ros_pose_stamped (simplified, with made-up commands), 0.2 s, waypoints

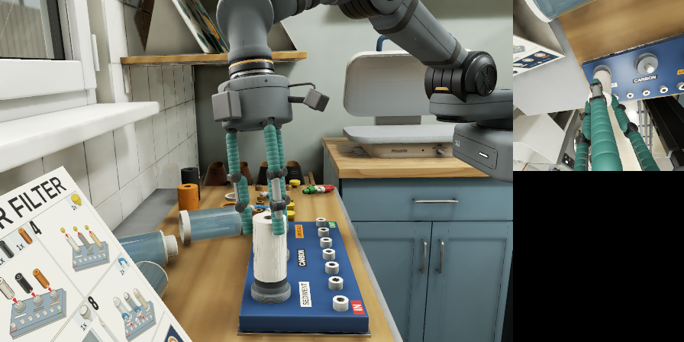R 571 388 993, -11 22 -97, 41 -88 -25, 46. Base. Camera 545 945 1207, 7 -97 -24, -100 -7 -3
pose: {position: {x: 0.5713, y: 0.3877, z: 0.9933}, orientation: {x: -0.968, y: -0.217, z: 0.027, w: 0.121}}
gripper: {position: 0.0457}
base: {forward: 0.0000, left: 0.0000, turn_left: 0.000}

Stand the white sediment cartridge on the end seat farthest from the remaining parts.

pose: {position: {x: 0.5714, y: 0.3877, z: 0.9890}, orientation: {x: -0.968, y: -0.218, z: 0.027, w: 0.121}}
gripper: {position: 0.0362}
